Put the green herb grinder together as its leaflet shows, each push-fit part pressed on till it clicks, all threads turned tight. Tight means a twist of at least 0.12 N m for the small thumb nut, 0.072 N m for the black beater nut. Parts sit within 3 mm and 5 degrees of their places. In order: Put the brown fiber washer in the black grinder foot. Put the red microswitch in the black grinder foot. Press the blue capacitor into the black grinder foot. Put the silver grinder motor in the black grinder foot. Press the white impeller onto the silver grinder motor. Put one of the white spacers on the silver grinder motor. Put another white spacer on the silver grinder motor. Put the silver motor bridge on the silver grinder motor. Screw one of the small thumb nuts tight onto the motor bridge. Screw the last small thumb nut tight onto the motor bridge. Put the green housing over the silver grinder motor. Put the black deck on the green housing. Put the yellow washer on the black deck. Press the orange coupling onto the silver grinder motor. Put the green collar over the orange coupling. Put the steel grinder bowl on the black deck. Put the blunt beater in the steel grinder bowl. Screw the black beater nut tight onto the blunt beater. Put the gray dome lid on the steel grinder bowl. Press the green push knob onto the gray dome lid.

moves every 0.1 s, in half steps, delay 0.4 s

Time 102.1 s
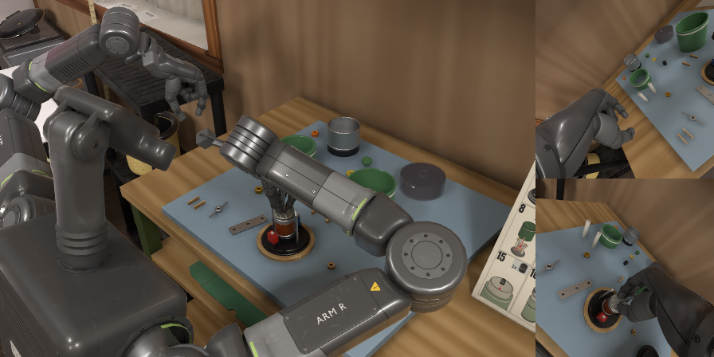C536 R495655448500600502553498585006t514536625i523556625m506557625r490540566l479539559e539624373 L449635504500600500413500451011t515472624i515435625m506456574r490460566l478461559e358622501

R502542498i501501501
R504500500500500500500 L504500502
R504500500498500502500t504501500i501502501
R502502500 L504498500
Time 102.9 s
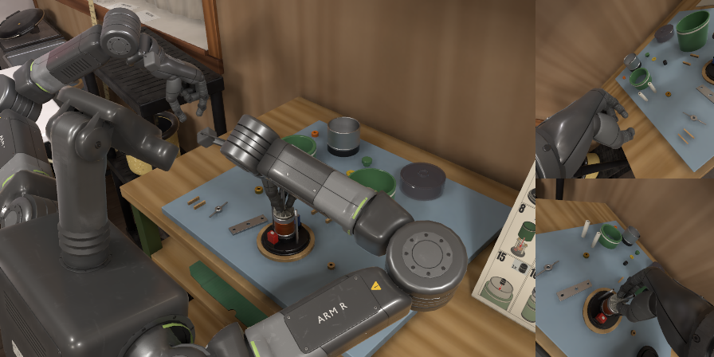C536 R495655449500600501553499585006t515536624i524558626m507557625r490540566l479539559e539624374 L449636505500600499413500451011t515472624i515435625m506456574r490460566l478461559e358622501

Rt501496500i500504500m499506500
R498498496t501495500m499507500
R500498496498500500500t501494500i500504500
Ri500503501m500503501
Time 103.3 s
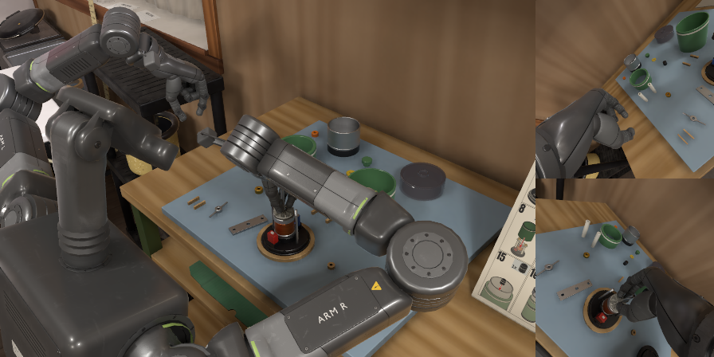C536 R495655449500600501553499585006t515537624i524558625m506557625r490540566l479539559e539624373 L449635504500600500413500451011t515472624i515435625m506456574r490460566l478461559e358622501

Rt499499500i500500501m501499500
Rt499501500m501498500
hold
hold
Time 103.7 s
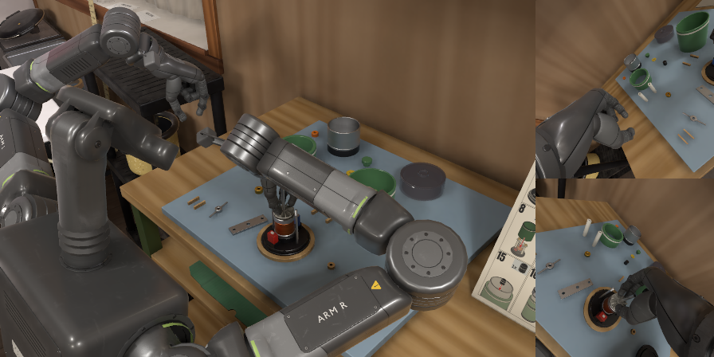C536 R495655448500600500553500585016t516532624i524562625m505564625r490540566l479539559e538624374 L449635505500600499413500451011t515472624i515435625m506456574r490460566l478461559e358622501

R500478496m500499500 L520506495500498500500t500502500i500498500
R500456496 L544514494500494500500
R500438498 L568522493500490500500
R502440494500498500500 L586526492500488500500
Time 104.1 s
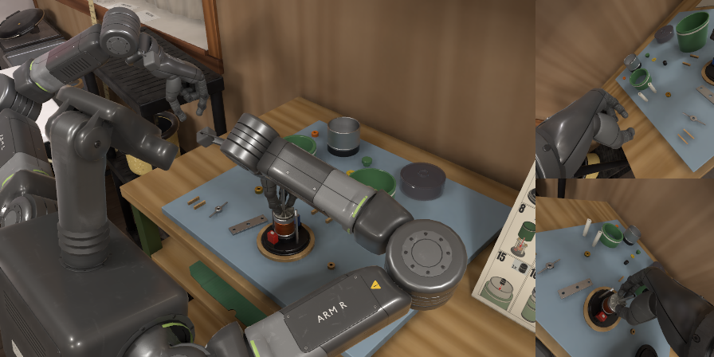C536 R495655448500600500553500585015t516532624i524561626m506562625r490540566l479539559e538623374 L449635504500600499413500451011t515472624i515435625m506456574r490460566l478461559e358622501

R513448483500494500500 L599530491502488500500
R528458469500492500500 L605532489502486500500e592464506
R549470448502490500500 L601534489502486498500
R563478431502490500500 L591536488500486498500
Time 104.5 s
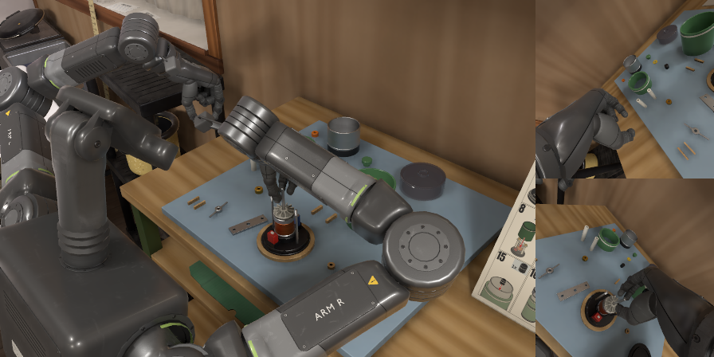C536 R495645448500600500552500585014t516532624i524561626m506561625r490540566l479539559e537618373 L461640504500600499416499446014t515474624i515433625m506456575r490460566l478461559e368618503

R572488421500492500500 L567542491500486498500
R576492420500492500500 L542542494502486500500
R576498418498492500500 L518538499
R578500416500492500500 L504530498
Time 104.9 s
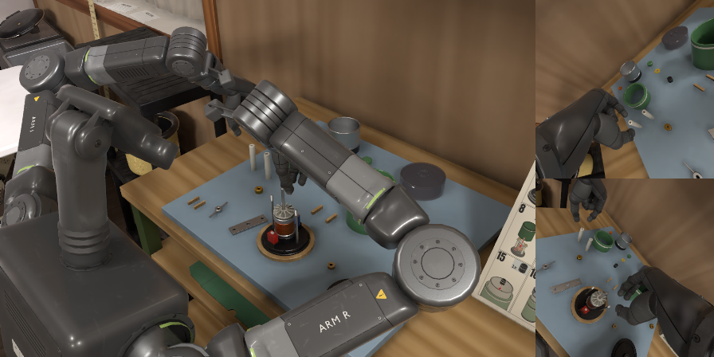C536 R504638439500600501547500588014t515532624i524561626m506561625r490540566l479539559e541619361 L482647502500600499422499438014t515474624i515433625m506456575r490460566l478461559e386612504

R578500418500492500500 L498518498500500498500
R576500420500494500500
R574500422498494500500
R574500422498494500500 L498498500
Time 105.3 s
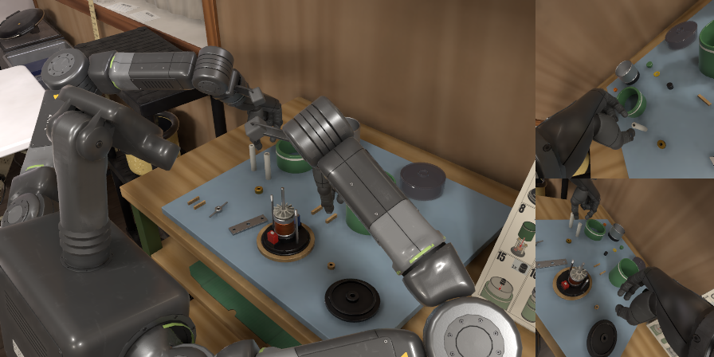C536 R518638425500600500543500591014t515532624i524561626m506561625r490540566l479539559e544625346 L488654502499600500426500433014t515474624i515433625m506456575r490460566l478461559e392613504

R563498433500494500500e480518427
R551498444500494500500
R534496464
R521496477
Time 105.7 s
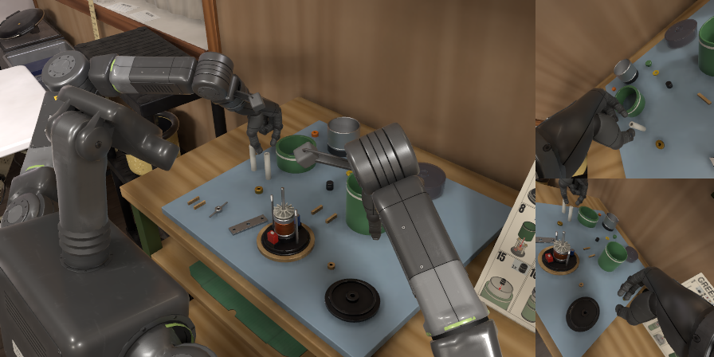C536 R535638407500600500538500593014t515532624i524561626m506561625r490540566l479539559e542634322 L488656502500600500426500433014t515474624i515433625m506456575r490460566l478461559e392614505

R511496489500498500500
hold
hold
hold
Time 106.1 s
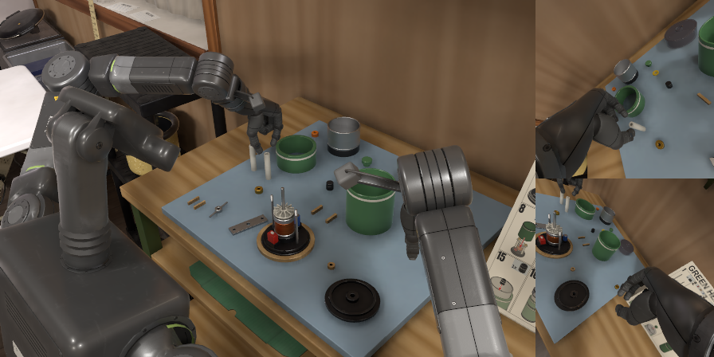C536 R543638399500600500535500594014t515532624i524561626m506561625r490540566l479539559e539636314 L488656501500600500426500433014t515474624i515433625m506456575r490460566l478461559e392614505

hold
R496498500
R494498502 L496498502
hold
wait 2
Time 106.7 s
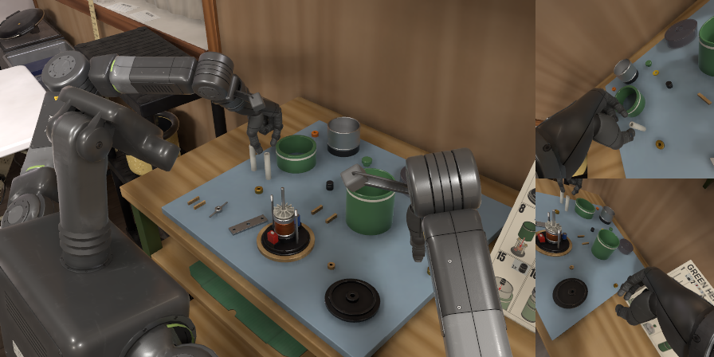C536 R544638398499600501534500594014t515532624i524561626m506561625r490540566l479539559e539636312 L488656502500600500426500433014t515474624i515433625m506456575r490460566l478461559e392614505

L498514502e500500500
L498530504
L496532502
L496526500
